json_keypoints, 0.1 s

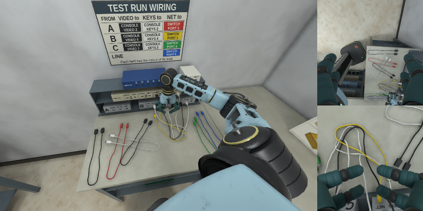R 442 -367 141, -8 6 -100, 59 81 0, 18, tips 19 -17 109, 19 17 109, -19 17 109, -19 -17 109. L 501 277 574, 0 0 -100, 91 -43 0, 112, tips 19 66 131, 19 -66 131, -19 -66 131, -19 66 131. Base. Head -38 45. Camera 118 -51 647, 56 -44 -71, -62 -79 0
{"right": {"points": [451.6, -373.6, 260.4, 430.5, -382.2, 141.1, 452.9, -351.6, 140.9], "thumb": [18.6, -16.9, 109.2], "index": [18.6, 17.2, 109.1], "middle": [-18.6, 17.4, 108.9], "ring": [-18.6, -17.4, 108.9]}, "left": {"points": [501.2, 277.2, 693.6, 560.6, 248.9, 573.6, 441.4, 304.9, 573.7], "thumb": [18.6, 66.1, 131.1], "index": [18.6, -66.1, 131.0], "middle": [-18.6, -66.1, 131.0], "ring": [-18.6, 66.1, 131.0]}, "base": [0.0, 0.0, 0.000], "head": [-0.664, 0.785]}

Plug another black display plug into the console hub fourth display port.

{"right": {"points": [449.2, -330.1, 211.2, 424.6, -335.2, 92.3, 447.7, -305.2, 92.3], "index": [18.6, 17.2, 109.2], "middle": [-18.6, 17.6, 108.8], "ring": [-18.6, -17.3, 109.0]}, "left": {"points": [500.7, 277.2, 693.9, 560.1, 248.7, 573.9, 440.9, 304.7, 573.8]}, "base": [-0.1, 0.0, 0.000]}
